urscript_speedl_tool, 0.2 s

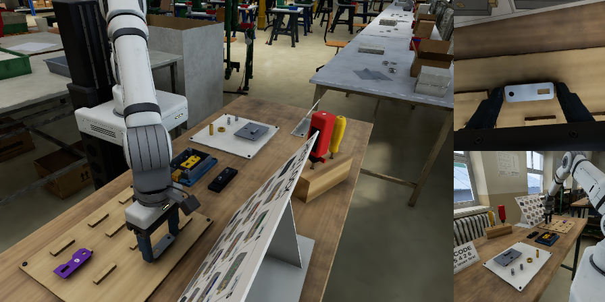R -123 471 410, 1 100 -1, -49 0 -87, 69. Base. Camera 490, 1 52 86, 100 -2 0

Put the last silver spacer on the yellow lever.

speedl(in_tool([-0.001, -0.002, 0.000, 0.00, 0.00, 0.00]), a=5)
rq_move(123)
set_base([0.000, 0.000, 0.00])
